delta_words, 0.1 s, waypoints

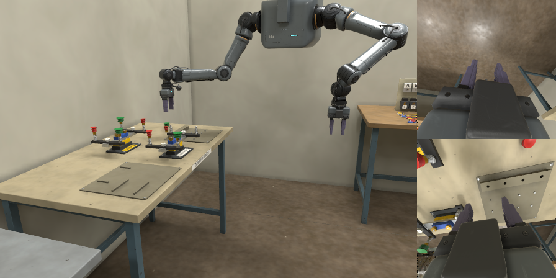R -259 352 1921, 1 100 0, 32 0 95, 67. L 616 406 1471, 0 100 0, -96 0 29, 41. Base. Camera 544, -1 28 96, 100 3 0

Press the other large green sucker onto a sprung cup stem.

R left 16 up 3 away 74 cw 1 L right 0 tipaway 0 B500499500
